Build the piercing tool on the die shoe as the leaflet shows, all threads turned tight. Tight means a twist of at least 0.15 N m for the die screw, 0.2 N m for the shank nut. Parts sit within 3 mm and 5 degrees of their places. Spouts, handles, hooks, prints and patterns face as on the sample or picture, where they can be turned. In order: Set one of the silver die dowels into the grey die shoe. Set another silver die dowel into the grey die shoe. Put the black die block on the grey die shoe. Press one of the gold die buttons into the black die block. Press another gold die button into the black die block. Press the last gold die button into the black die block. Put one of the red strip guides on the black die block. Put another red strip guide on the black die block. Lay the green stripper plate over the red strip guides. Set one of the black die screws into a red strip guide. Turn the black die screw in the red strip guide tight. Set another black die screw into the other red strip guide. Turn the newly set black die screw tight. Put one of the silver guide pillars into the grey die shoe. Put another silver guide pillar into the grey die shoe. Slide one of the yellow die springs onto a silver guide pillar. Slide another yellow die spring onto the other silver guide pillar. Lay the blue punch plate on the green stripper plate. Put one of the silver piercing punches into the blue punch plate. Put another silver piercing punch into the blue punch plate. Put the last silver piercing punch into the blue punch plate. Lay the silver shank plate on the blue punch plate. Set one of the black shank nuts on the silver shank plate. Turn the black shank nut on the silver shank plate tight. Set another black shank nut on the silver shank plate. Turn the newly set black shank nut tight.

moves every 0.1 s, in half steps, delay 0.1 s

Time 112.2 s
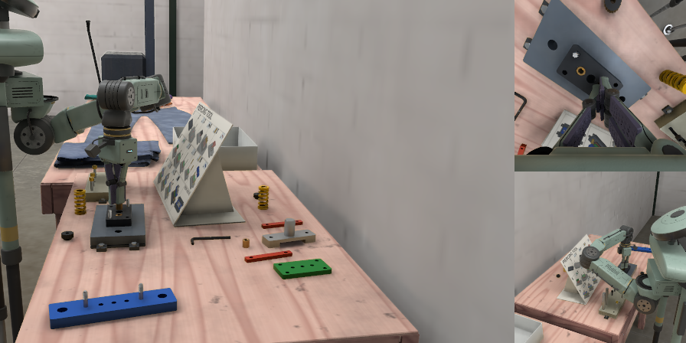C514 R418603583500600500422500563000e423551673

R502526501
R500530503
R500534503
R500538503
R500542503
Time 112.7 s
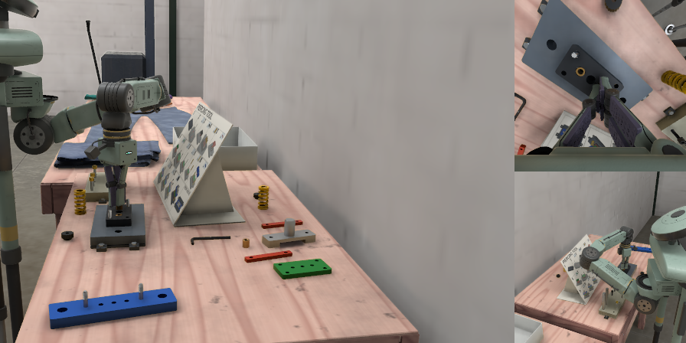C514 R418605583500600499422501562000e423552673

R500542503
R502544501
R502540501
R502538501
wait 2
R502528501
R500516503502500501522
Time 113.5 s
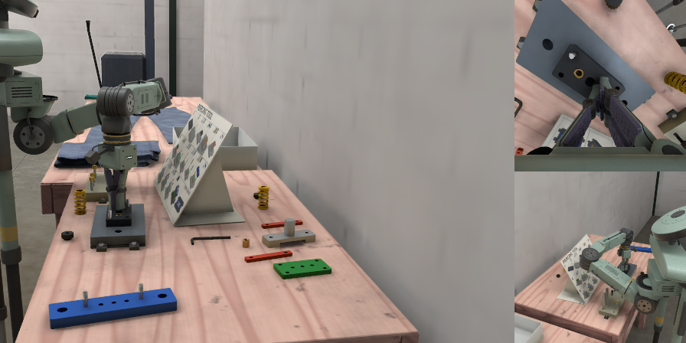C514 R418607583500600500422500563000e424553673

R500494503e497490505
R501470508e493480507
R504454522e491478523
R505452541e490482542
R510456566e486484564
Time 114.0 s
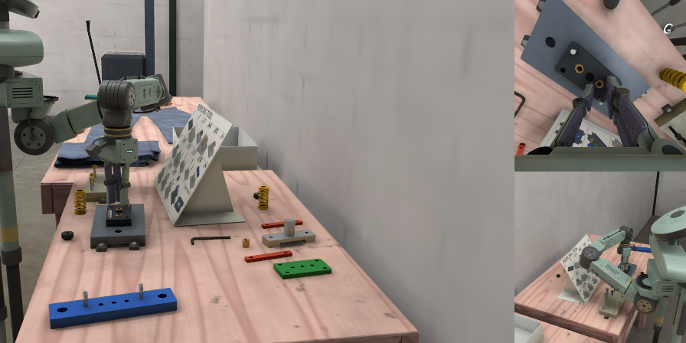C514 R418602585500600500422500563025e422550675

R513458585e482488583
R514458598e477492591
R515458604e472496595
R513460605e468500593
R515464606e465504590
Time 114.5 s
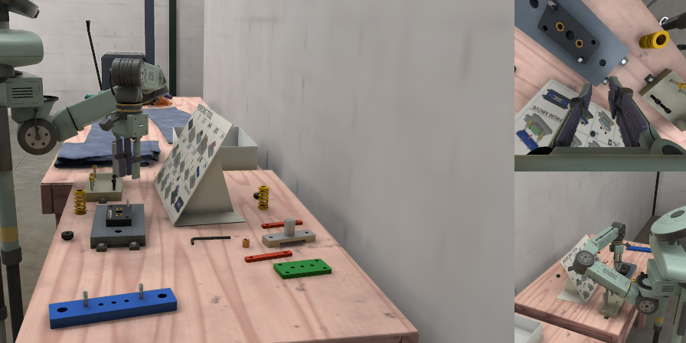C514 R421591606500600500422500563028e417548695

R513474595e466508579
R510486579
R508504555
R504518535
R503518517
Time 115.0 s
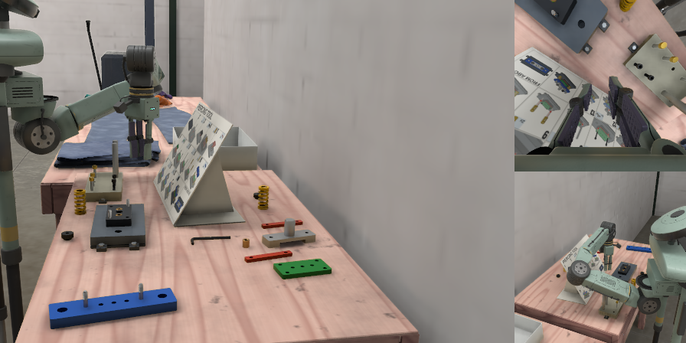C514 R424585629500600500422500563028e409550714

R501508506
R500500500500500500500
hold
hold
B500499500
B499497500
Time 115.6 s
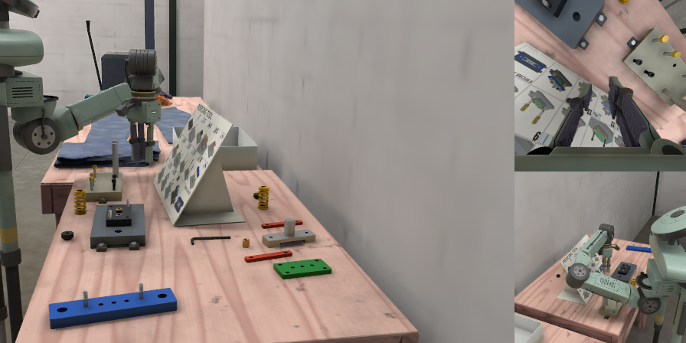C514 R424587631500600500422500563028e409552716

B497494500
B496491500
B495488500
B495486500
B494483500
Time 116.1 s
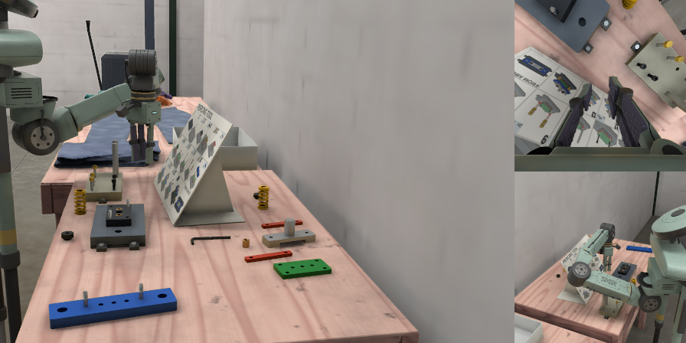C514 R425587627500600500422500563028e409552712

B493481500
B491479500
B490476501
B490474501
B489471500
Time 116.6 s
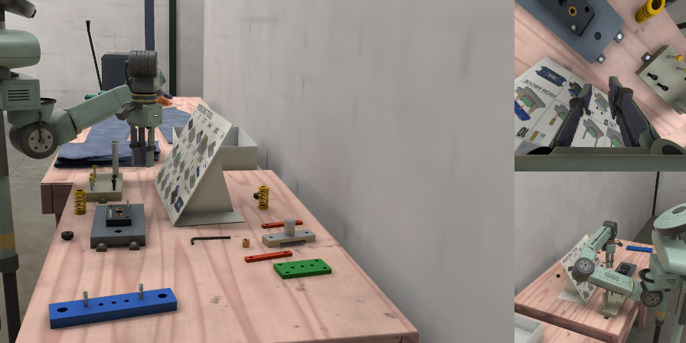C514 R428587615500600500422500562028e412552702

B488470500
B487467500
B487466500
B486464500
B486463501
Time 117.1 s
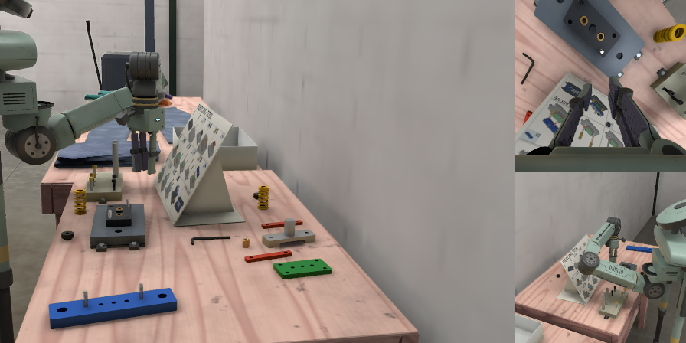C514 R432587598500600500422500562028e416552685

B485461501
B484459500
B483458500
B483457500
B482455501
